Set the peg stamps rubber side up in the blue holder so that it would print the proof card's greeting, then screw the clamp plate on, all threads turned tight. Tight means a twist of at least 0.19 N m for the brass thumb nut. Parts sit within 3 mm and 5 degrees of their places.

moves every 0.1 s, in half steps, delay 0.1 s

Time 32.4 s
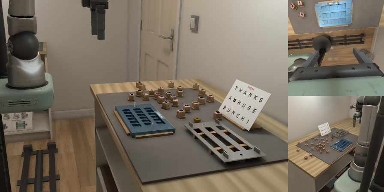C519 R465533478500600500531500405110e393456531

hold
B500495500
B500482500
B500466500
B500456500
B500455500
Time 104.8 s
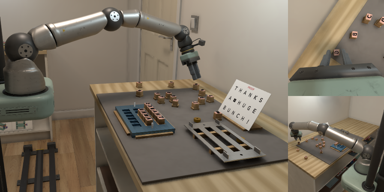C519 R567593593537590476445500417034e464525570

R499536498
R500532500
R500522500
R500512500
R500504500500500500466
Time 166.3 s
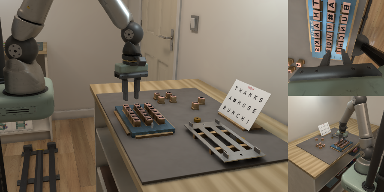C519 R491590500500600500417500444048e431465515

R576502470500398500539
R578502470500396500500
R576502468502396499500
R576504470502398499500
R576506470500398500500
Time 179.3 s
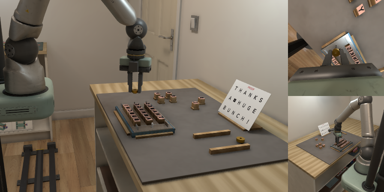C519 R493587514500600500598500483024e429466503

hold
R500504500
R500512500
R499522498
R499528498
R500528500499498498500
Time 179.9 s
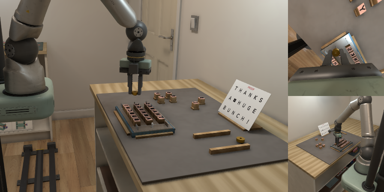C519 R493590514500600500598500483024e431467503

R500524500499492498500
R500518500500478500500
R502512499500460500500
R500508500500444500500
R500506500500434500500
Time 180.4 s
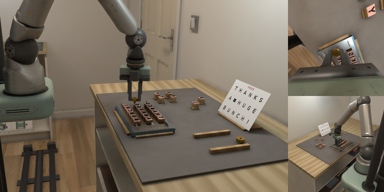C519 R493596514500600500600500495024e434469501

R500508500500428500500
R500510500500424500500
R500510500500426500500
R500510500500430500500
R500508500500446500500
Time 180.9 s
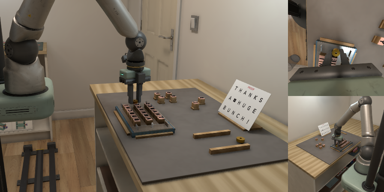C519 R493598514500600500578500563024e436472494

R500504500500474500500
hold
hold
R500502500500540500500
R500502500500578500500
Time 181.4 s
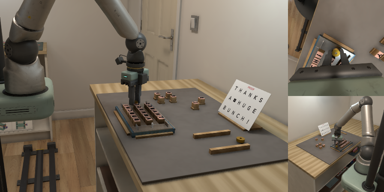C519 R493599514500600500560500580024e437473492

R500502500500592500500
R500502500500594500500
R500502500500594500500
R500502500500594500500
R500502500500594500500
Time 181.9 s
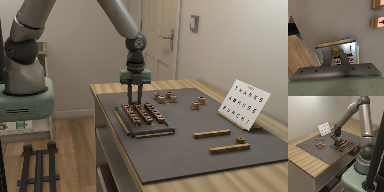C519 R493599514500600500598500521024e437471500

R500502500500580500509
R500502500500510500500
R500502500500436500510
R500502500500404500506e499508460
R500500500500398500500
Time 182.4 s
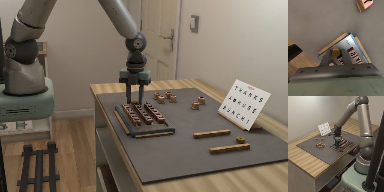C519 R493599514500600500599500485035e437470503

R499500498500396500500
R500500500500396500500
R500500500500396500500
R500500500500412500495
R500500500500484500500
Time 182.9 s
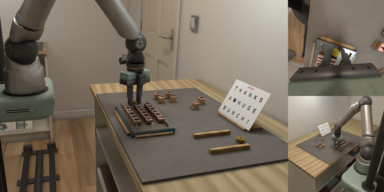C519 R493599514500600500567500574031e437473492

R500500500500562500474
R501500502500598500500
R500500500500604500500
R500500500500604500500
R500500500500604500493
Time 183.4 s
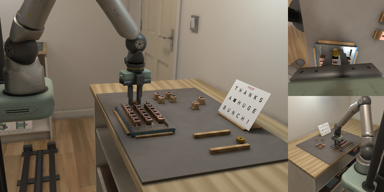C519 R493599514500600500593500538023e437472497

R500500500500604500500
R500500500500588500500
R500500500500516500510
R500500500500438500508
R499500498500402500500
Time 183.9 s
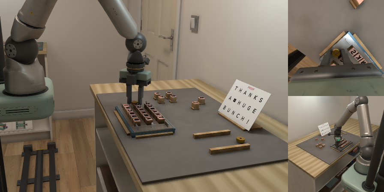C519 R493599514500600500593500464033e437470504

R500500500500396500500
R500500500500396500500
R502500499500396500500
R500500500500398500500
R500500500500412500495
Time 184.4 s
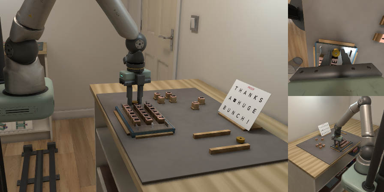C519 R493599514500600500580500560031e437473494

R500500500500484500500
R500500500500562500474
R500500500500598500500
R500500500500604500500
R500500500500604500500
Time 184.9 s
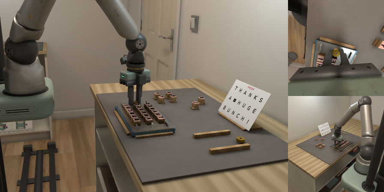C519 R493599514500600500583500555024e437472495

R500500500499604498490
R500500500500602500490
R500498500500588500490
R500498500500516500500e499500498
R500498500500438500510
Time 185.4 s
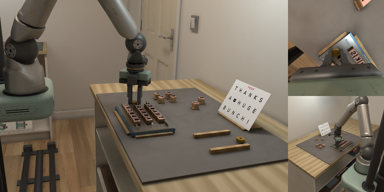C519 R493600514500600500596500472024e437470504

R500500500500404500507
R500500500500396500500
R500500500500396500500
R500500500500398500500
R500502500500396500500
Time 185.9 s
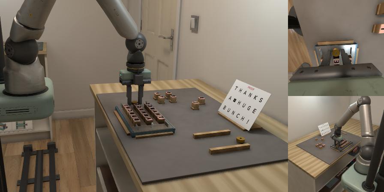C519 R493599514500600500590500543031e437472496

R500500500500410500495
R500500500500480500500
R500500500500554500474
R500500500500586500500
R500500500500592500500
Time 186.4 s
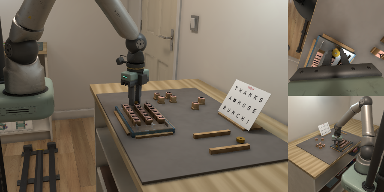C519 R493599514500600500562500578025e437473492

R500500500500592500500
R500500500500592500500
R500500500500592500500
R500500500500586500500
R500498500500552500500
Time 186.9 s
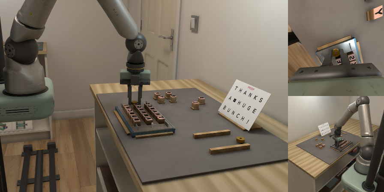C519 R493599514500600500600500503024e437471501

R500498500500518500500
hold
hold
hold
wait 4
R500498500500462500510
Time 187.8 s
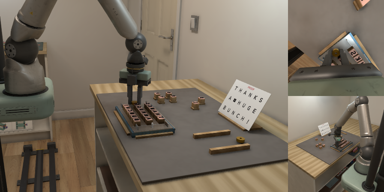C519 R493600514500600500596500471024e437470503

R500498500500422500507
R500498500500408500500
R500500500500408500500
R500500500500410500500
R500500500500408500500e497512461
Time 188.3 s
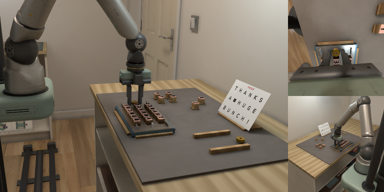C519 R493599514500600500591500542031e437471498

R500500500500408500500
R500500500500422500494
R500500500500492500500
R500500500500564500475
R500500500500598500500
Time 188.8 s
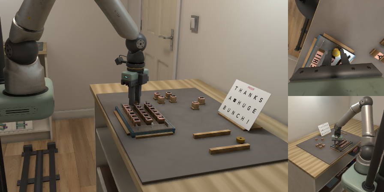C519 R493599514500600500564500577024e437474491

R500500500500604500500
R500500500500604500500
R500500500500604500493
R500500500500604500500
R500500500500588500500
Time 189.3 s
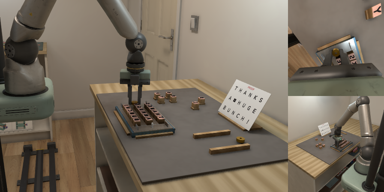C519 R493599514500600500599500489023e437471500

R500498500500516500510
R500498500500438500508
R500500500500402500500
R500502500500396500500
R501500502500398500500
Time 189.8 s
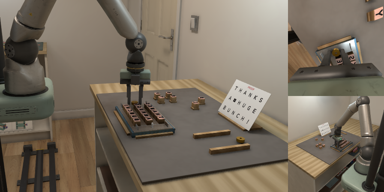C519 R493599514500600500599500515031e437471500

R500498500500396500500
R500500500500396500500
R500500500500412500495
R500500500500484500500
R500500500500562500474
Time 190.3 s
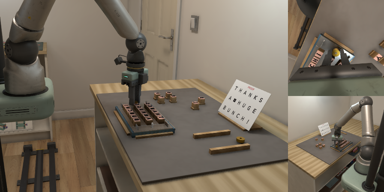C519 R493599514500600500554500584026e436474491

R500500500500598500500
R500500500500604500500
R500500500500604500500
R500500500499604498490
R500500500500602500490
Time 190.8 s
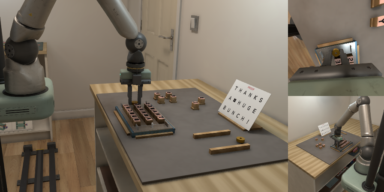C519 R493599514500600500598500519024e437471499

R500500500500588500497
R500500500500516500500
R500500500500440500506e499504473
R500500500500404500500
R500500500500396500500
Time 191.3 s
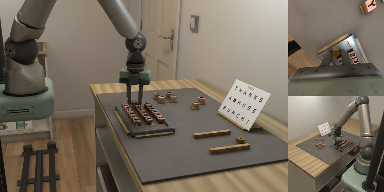C519 R493599514500600500600500494031e437470502

R500500500500396500500
R500500500500396500500
R500500500500396500500
R500500500500412500495
R500500500500484500500
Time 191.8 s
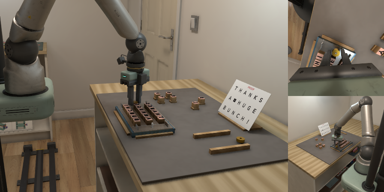C519 R493599514500600500561500580031e437473492

R500500500500562500469
R500500500500598500500
R500500500500604500500
R500500500500604500500
R500500500500602500493
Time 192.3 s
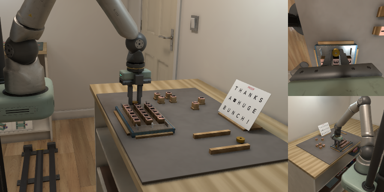C519 R493599514500600500596500528023e437472497

R500500500500604500500
R500500500500590500500
R500500500500520500510
R500500500500448500508
R499500498500414500500
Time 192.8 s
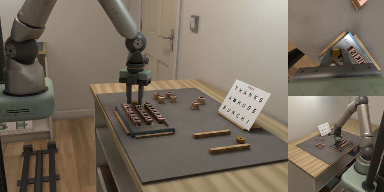C519 R493599514500600500596500474033e437470504

R500500500500408500500
R500500500500408500500
R500500500500408500500
R500500500500408500500e500510462
R500500500500414500500
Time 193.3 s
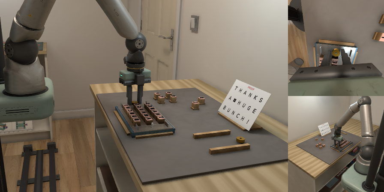C519 R493599514500600500582500557031e437472496

R502500499500448500500
R501500502500482500500
R500500500
hold
hold
hold
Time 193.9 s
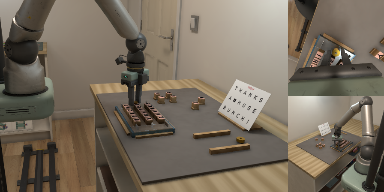C519 R493599514500600500560500580031e437474491

hold
R500502500
hold
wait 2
R500500500500538500469
R500500500500578500500
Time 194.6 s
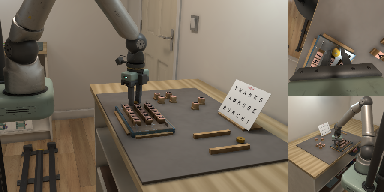C519 R493600514500600500563500578031e437474491

R501500502499592498500
R500500500500592500500
R500500500500590500500
R501500502500590500490
R501500502500592500490
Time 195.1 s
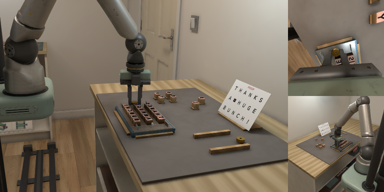C519 R493600514500600500599500512024e437471499

R501498502500578500497
R501498502500510500500
R500498500500436500506
R500500500500402500500
R500502500500396500500
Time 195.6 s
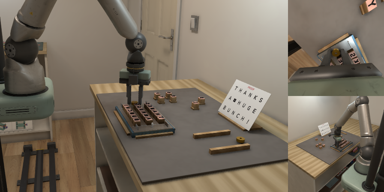C519 R493599514500600500600500494031e437470502

R500500500500396500500
R500500500500396500500
R500500500500396500500e499516454
R500500500500412500495
R500500500502484499500
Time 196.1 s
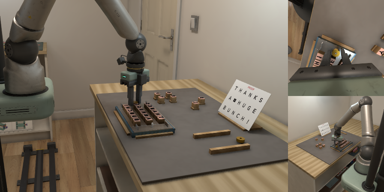C519 R493599514500600500561500579031e437473492

R500500500500560500469
R500500500500598500500
R500500500500604500500
R500500500500604500500
R500500500500604500493
